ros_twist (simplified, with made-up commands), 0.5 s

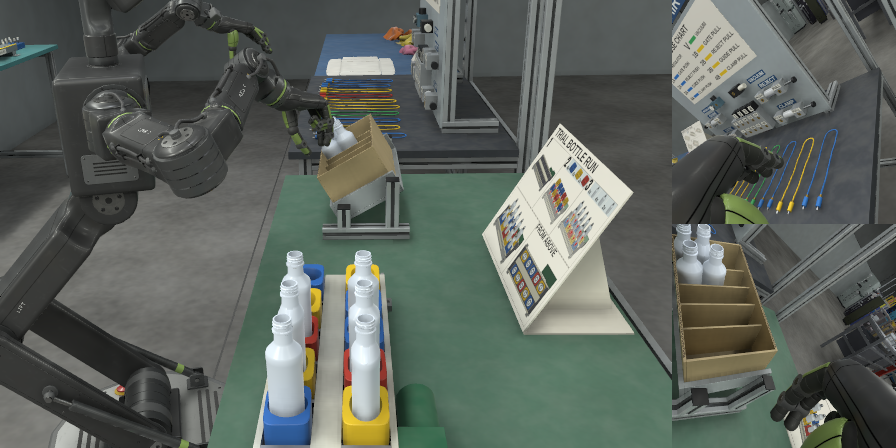R 424 -200 256, 29 -7 -95, 82 54 21, 32, tips 15 23 124, 24 70 126, 7 70 125, -10 40 66, -22 39 59. L 373 414 336, 30 11 -95, -89 -32 -31, 96, tips 15 12 123, 21 -106 124, 4 -106 125, -13 -107 122, -28 -104 102. Base. Camera 159 -1523 654, 21 90 -39, 97 -23 -2

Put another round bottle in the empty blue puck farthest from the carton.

right_twist: {linear: {x: 0.067, y: 0.230, z: 0.002}, angular: {x: -0.04, y: -0.18, z: -0.02}}
right_gripper: {position: 0.032}
right_thumb: {thumb_x: 0.000, thumb_y: 0.000, thumb_z: 0.000}
right_index: {index_x: 0.000, index_y: 0.000, index_z: 0.000}
right_middle: {middle_x: 0.000, middle_y: 0.000, middle_z: 0.000}
right_ring: {ring_x: 0.000, ring_y: 0.000, ring_z: 0.000}
right_little: {little_x: 0.000, little_y: 0.000, little_z: 0.000}
left_twist: {linear: {x: 0.001, y: 0.002, z: -0.001}, angular: {x: 0.00, y: 0.00, z: 0.00}}
left_gripper: {position: 0.096}
left_thumb: {thumb_x: 0.000, thumb_y: 0.000, thumb_z: 0.000}
left_index: {index_x: 0.000, index_y: 0.000, index_z: 0.000}
left_middle: {middle_x: 0.000, middle_y: 0.000, middle_z: 0.000}
left_ring: {ring_x: 0.000, ring_y: 0.000, ring_z: 0.000}
left_little: {little_x: 0.000, little_y: 0.000, little_z: 0.000}
cmd_vel: {linear: {x: 0.000, y: 0.000}, angular: {z: 0.000}}
